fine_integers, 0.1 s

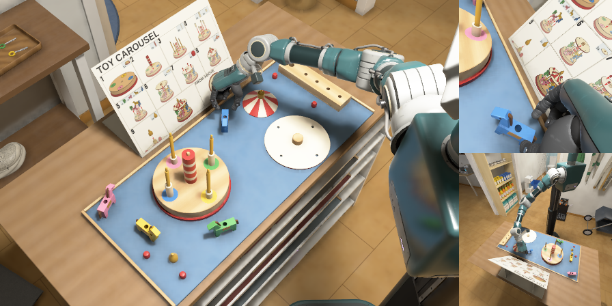R 381 -564 80, -1 17 -99, 100 -5 -2, 20, tips 15 23 124, 15 71 126, 7 44 74, -10 41 66, -21 39 59. Base. Camera 392 365 1193, -1 -56 -83, -100 2 1
38145,-56385,8003,-21758,-20752,-1698,1970,1480,2265,12439,1538,7113,12554,658,4357,7387,-972,4063,6571,-2112,3928,5915,0,0,0

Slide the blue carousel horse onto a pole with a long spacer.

38125,-56380,5707,-21772,-20753,-1688,1955,1489,2254,12441,1532,7148,12548,655,4375,7320,-977,4073,6487,-2087,3920,5919,5,-12,3
